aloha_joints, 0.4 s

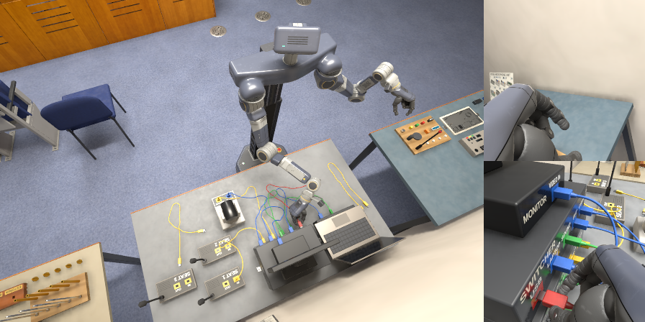R joints -9 43 -24 49 -33 -81 132, 665 -158 126, 55 0 -83, 2 -100 1, 6, tips 16 32 124, 16 60 125, 7 45 63, -10 43 56, -22 42 51. L joints 74 59 -26 121 36 -105 40, 412 469 477, 47 2 -88, -60 -72 -34, 17, tips 15 -24 124, 16 -69 125, 6 -44 74, -10 -40 66, -21 -39 59. Torso joints 710. Base. Camera 793 -548 1477, -40 16 -90, 38 93 0
[1.298, 1.023, -0.452, 2.113, 0.634, -1.840, 0.703, 0.18, 0.015, -0.024, 0.124, 0.016, -0.069, 0.125, 0.006, -0.044, 0.074, -0.010, -0.040, 0.066, -0.021, -0.039, 0.059, -0.162, 0.742, -0.416, 0.851, -0.572, -1.422, 2.295, 0.06, 0.016, 0.032, 0.124, 0.016, 0.060, 0.125, 0.007, 0.045, 0.063, -0.010, 0.043, 0.056, -0.022, 0.042, 0.051, 0.710, 0.000, 0.000, 0.000]

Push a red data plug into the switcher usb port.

[1.297, 1.023, -0.454, 2.111, 0.632, -1.838, 0.703, 0.18, 0.015, -0.024, 0.124, 0.015, -0.069, 0.125, 0.006, -0.044, 0.074, -0.010, -0.040, 0.067, -0.022, -0.039, 0.059, -0.164, 0.758, -0.413, 0.826, -0.568, -1.410, 2.297, 0.00, 0.016, 0.040, 0.122, 0.017, 0.051, 0.122, 0.007, 0.044, 0.063, -0.011, 0.044, 0.056, -0.021, 0.041, 0.051, 0.710, 0.000, 0.000, 0.000]
